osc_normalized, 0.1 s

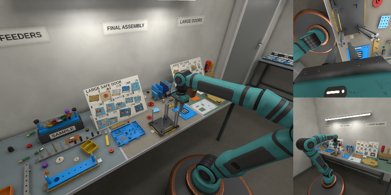R 370 -29 172, 0 0 -100, 97 -23 0, 34. Base. Camera 13 672 771, 56 -61 -56, -73 -68 1

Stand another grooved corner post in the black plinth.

[0.068, -0.107, 0.029, 0.000, 0.000, 0.000, 0.37, 0.000, 0.000, 0.000]
